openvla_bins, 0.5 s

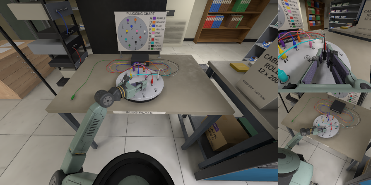R 23 -53 607, 73 -32 60, 67 50 -55, 11. Base. Camera 1303, 0 -71 -71

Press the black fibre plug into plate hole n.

128 133 133 128 128 128 0 128 128 128
